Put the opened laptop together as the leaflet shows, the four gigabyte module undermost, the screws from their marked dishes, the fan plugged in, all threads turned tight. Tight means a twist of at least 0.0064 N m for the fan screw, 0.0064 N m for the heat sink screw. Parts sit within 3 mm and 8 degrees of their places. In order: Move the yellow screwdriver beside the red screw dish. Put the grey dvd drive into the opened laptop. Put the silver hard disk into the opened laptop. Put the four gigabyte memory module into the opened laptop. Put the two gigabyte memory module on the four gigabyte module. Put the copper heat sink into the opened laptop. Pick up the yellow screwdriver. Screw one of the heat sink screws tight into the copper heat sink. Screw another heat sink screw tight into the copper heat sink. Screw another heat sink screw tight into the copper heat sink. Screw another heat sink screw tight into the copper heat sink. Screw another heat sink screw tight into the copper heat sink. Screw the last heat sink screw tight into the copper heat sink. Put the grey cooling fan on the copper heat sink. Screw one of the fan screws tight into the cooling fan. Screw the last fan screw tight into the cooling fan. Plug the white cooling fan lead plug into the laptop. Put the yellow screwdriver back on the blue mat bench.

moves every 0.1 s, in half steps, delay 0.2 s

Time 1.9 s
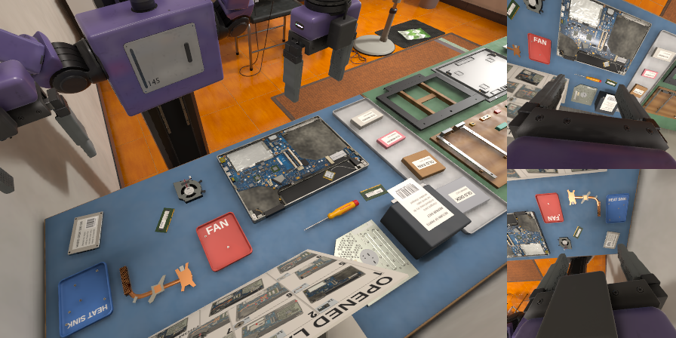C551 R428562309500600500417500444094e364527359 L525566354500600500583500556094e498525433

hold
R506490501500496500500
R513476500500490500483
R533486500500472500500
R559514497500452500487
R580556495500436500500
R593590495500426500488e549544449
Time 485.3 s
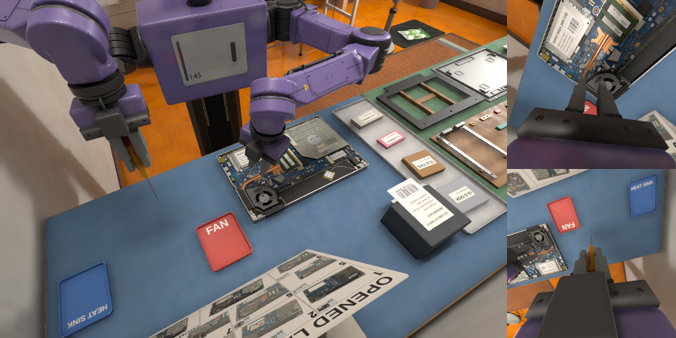C551 R447583327505599484410497457016e372535378 L498619352482598512581521446023e565577405

R539512540465404520500e487524490 L460440478544420552500e518514514
R541514539465404523500 L460440478549424553503
R538516539463406527500 L458440479555428554500
R540516537461408528500 L458442479560432554500
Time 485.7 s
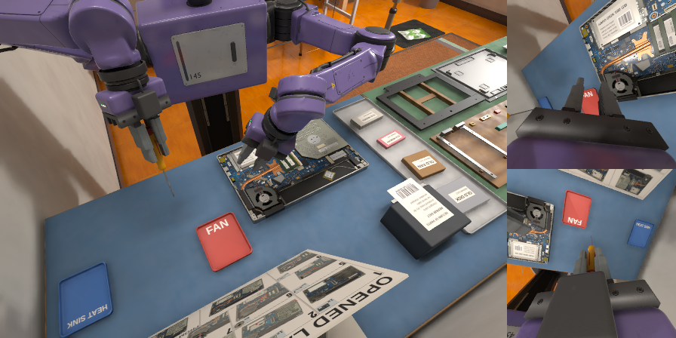C551 R453585333509595470444480420016e369539376 L492610349450586513586551491029e569578407

R538516539459410532500 L457444481568438554500e505526503
R539516540459412535500 L455444479570444554500e501532502
R537518537460418537500 L452448482571452551500e497536500
R534516534463424537500e518502484 L451454483568460548500e493532495
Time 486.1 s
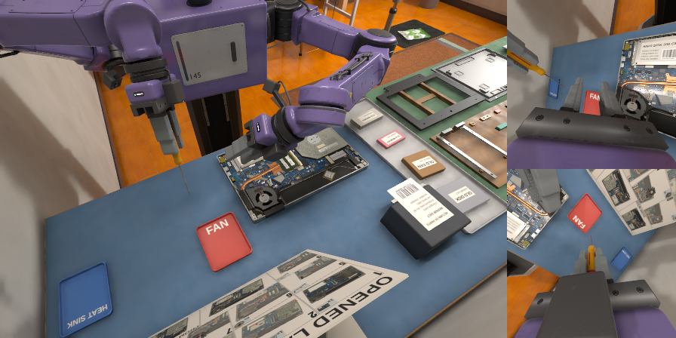C551 R459587339513589457492458410016e369541375 L485601345424564512563567539032e570580409

R529514528471440531500e516504485 L452466487555472538500e491528495
R522510521477456523500 L458480492542482528500
R513504513486474514500 L469488496525490516500
L483494498
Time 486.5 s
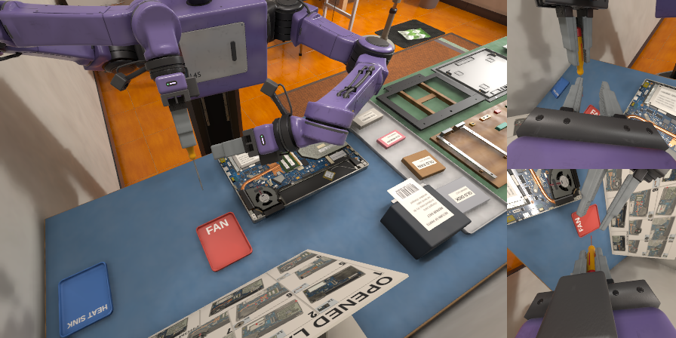C551 R465590344517582446537444426016e371542373 L478594343408538511534559574032e569585408

R502500503497494502500
hold
R500500500
hold
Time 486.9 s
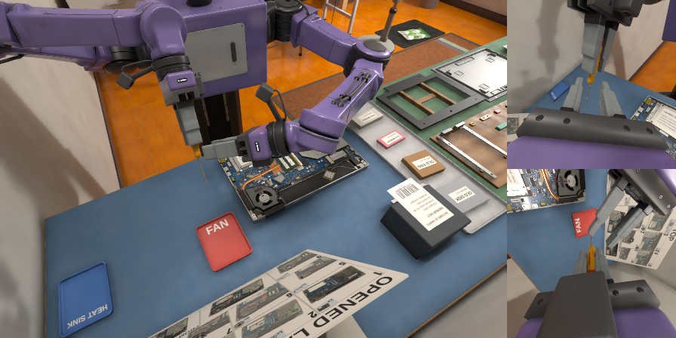C551 R466590346519580443548442435016e372542372 L474592342405531511526552581032e568587408

L498500501
L488502501
L477506503
L467510506
L464510506499498498500
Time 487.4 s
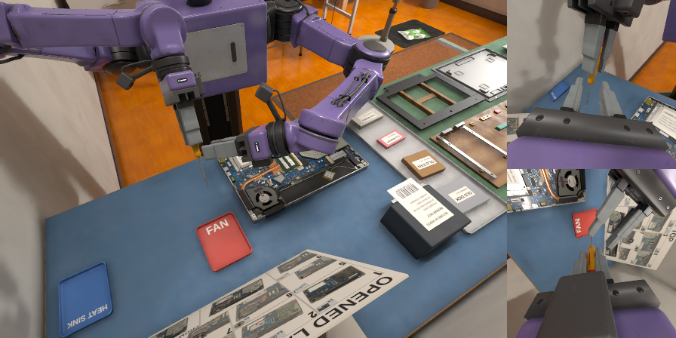C551 R466591346519580443549442435016e372542372 L474592342405531511526552581032e568587408

L465510504
L472508504
L481506502
hold
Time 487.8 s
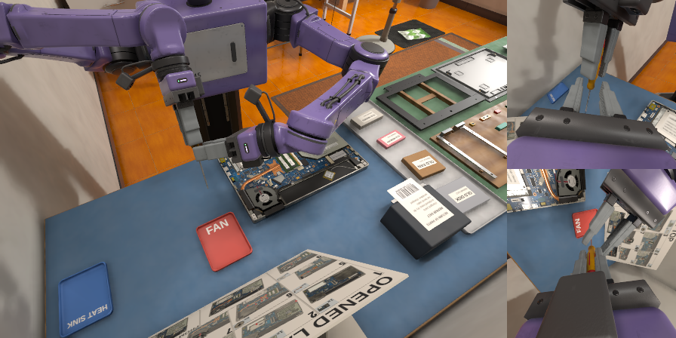C551 R466591345519580443548442435016e372542372 L468594343405531511526552581032e567587406

hold
hold
hold
L498500501500500500468
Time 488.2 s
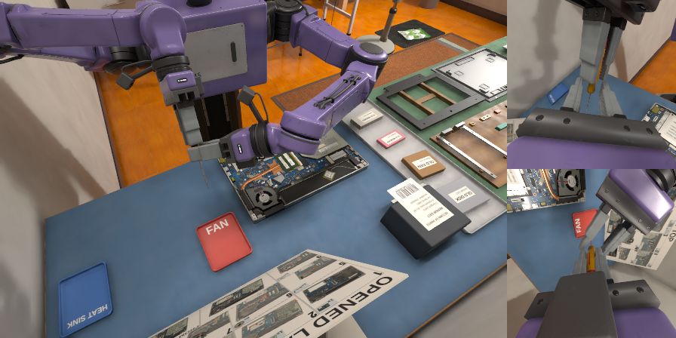C551 R466591345519580443548442435016e372542372 L466594343406531510526552581032e566587406

hold
hold
hold
R500500500498500501516
hold
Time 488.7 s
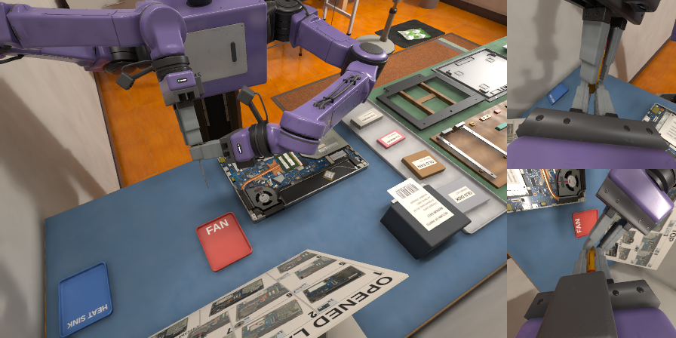C551 R466591346519580443549442435016e372542372 L466594343405531510526552581015e566587406

hold
hold
R498492507
R495478517
R493468523
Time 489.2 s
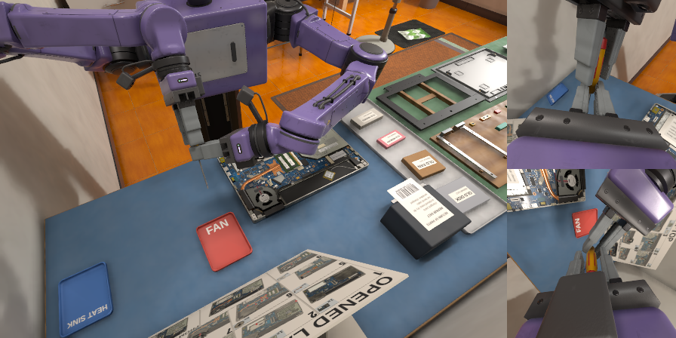C551 R466591345519580442549442435032e372542372 L466595343406531510526552581015e566587406

R491462527
R485466520503500500500 L510500500493504498500
R474472503510500503500 L525502496483508491500
R454492477518500506500 L547508491465514482500e507492505
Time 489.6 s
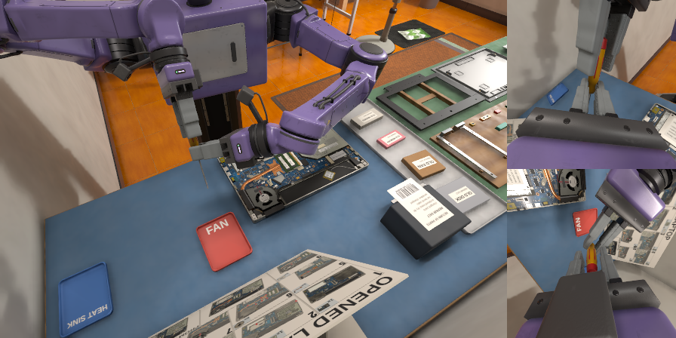C551 R465587348519580442549442435032e371540374 L466594343406531510526552581015e566587406

R436520454529500511500e453548496 L569518487448522472500
R431556435541500513500e462562484 L589532483436530464500
R440588420552500518500e486562470 L602542481427538459500
R473610417558500518500e527546453 L611548479426546454500
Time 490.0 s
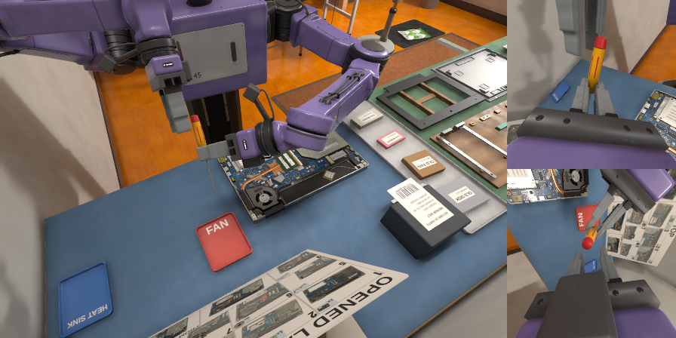C551 R460584347517584448550448431032e367542376 L471595342409539510534561571015e567586406

R514620420559500520500e573530435 L616552480427552453500
R550614435553500519500e606522427 L618552478430558453500
R572600449546500517500 L621554479434562452500
R577578465536500513500 L621556479439566451500
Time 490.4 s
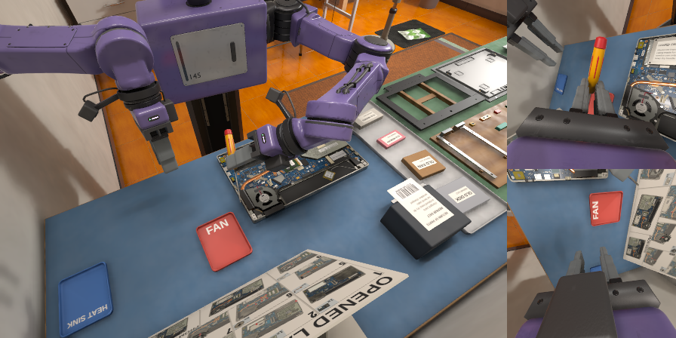C551 R453599335509596474554474420032e368550370 L487602339422562509561571534015e569583407

R567556478525500509500 L619556480443570451500
R549534487515500503500 L619556480448574450500
R529518495e534508488 L618558481454578447500e500504500
Re513506494 L619560480459580448500e499512498
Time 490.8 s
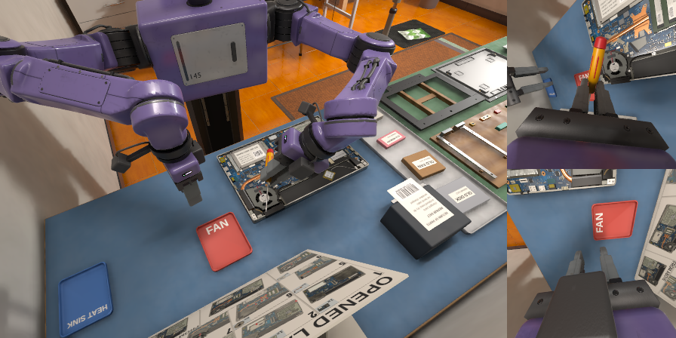C551 R464613328500600497555497417032e386553360 L505611336443582507581557487015e569581408

R506502501500500500500 L619564480466582448500e498518501
L619566480472582448500e499520498
L616570480478580449500e499526498
R500500500 L599572483484570454500e500534503
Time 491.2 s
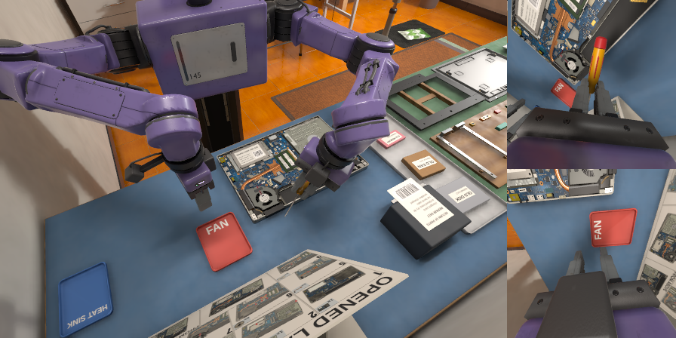C551 R467615327500600500555500417032e390554358 L524620333469595504577527443015e569582408

L576568486490554465500
L548560493494536477500
L525552496
L510542500
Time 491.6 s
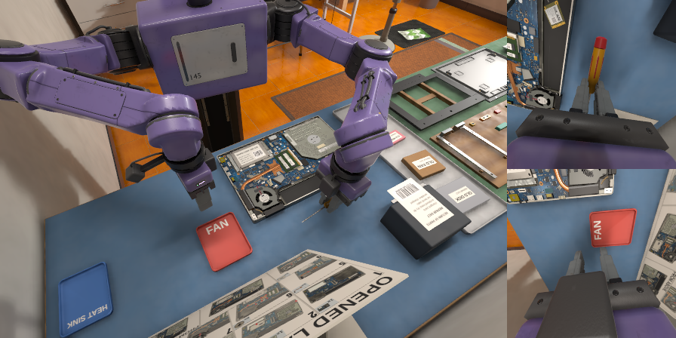C551 R468615327500600500555500416032e390554359 L540630330494600501553504415015e569586408

L503534500
L500530500
L500526500
L500520500
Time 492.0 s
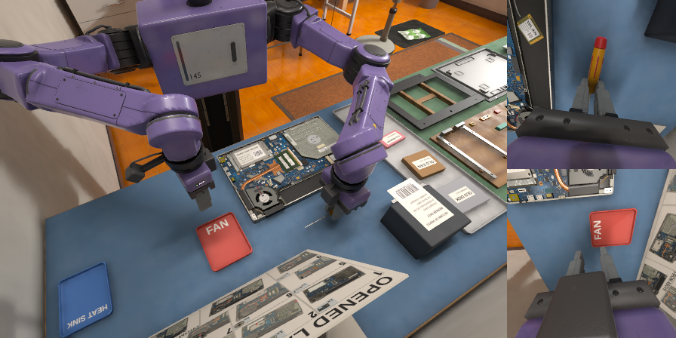C551 R467615327500600500555500416032e390554358 L543638329500600500546500411015e569590409

hold
hold
hold
hold
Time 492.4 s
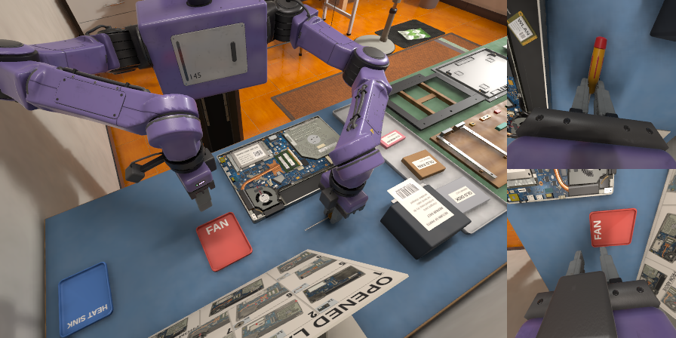C551 R467615327500600500555500416032e390554358 L543641329500600500546500411015e569591409

L498500501500500500515
hold
hold
L500500500
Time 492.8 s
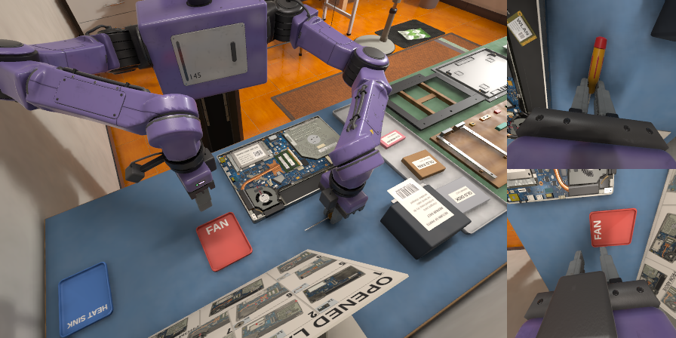C551 R467615327500600500555500416032e390554358 L543641329500600500546500411029e569591409

L500498500
L500484500
L500468500e499490496
L500456500
L500454500
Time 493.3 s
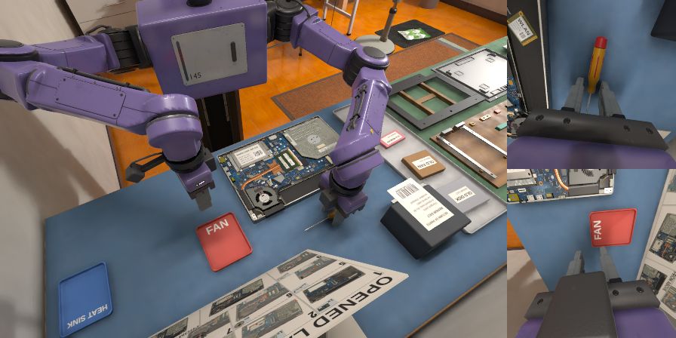C551 R467615327500600500555500416032e390554358 L543640329500600500546500411030e569591409

L500452500
L500452500
L500440500
L500428500e498468497
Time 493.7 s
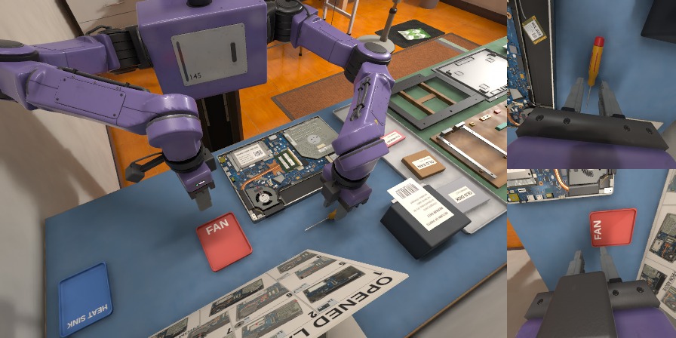C551 R467615327500600500555500416032e390554359 L543634329500600500546500411030e569588409

L500420500
L500422500
L500432500
L500450500
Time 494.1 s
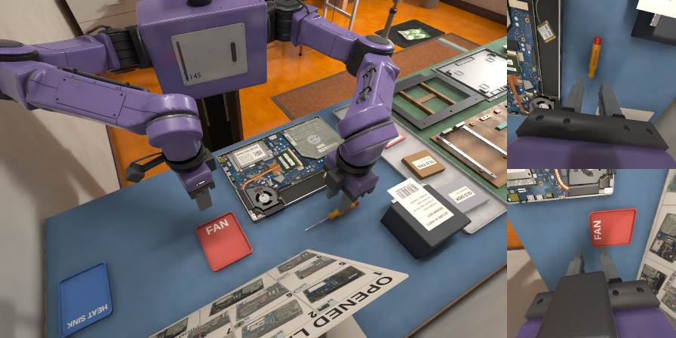C551 R467615327500600500555500416032e390554358 L543623329500600500546500411030e569583408

L500470500
L500484500
hold
hold
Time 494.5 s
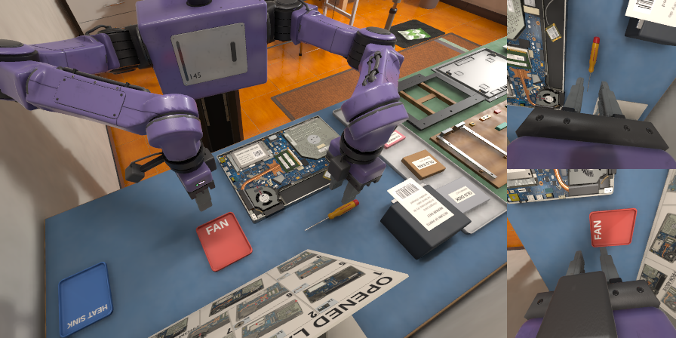C551 R467615327500600500555500416032e390554358 L543615329500600500546500411030e569578408

hold
hold
hold
hold
